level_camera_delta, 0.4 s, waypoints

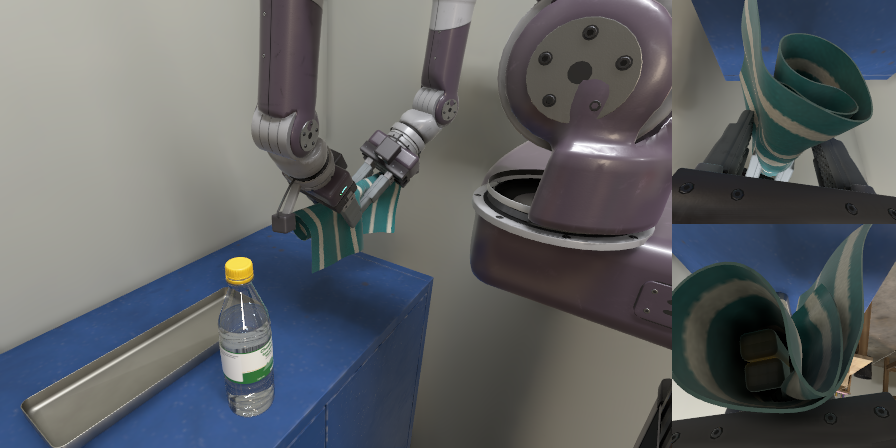R 38 264 668, -64 68 -36, 73 39 -55, 24. L 7 262 625, 29 72 63, -78 -21 59, 60. Base. Camera 456, 1 42 91, 100 -2 0

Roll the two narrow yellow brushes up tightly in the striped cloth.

R504502497451499435491 L494500504549500566500 B500500500
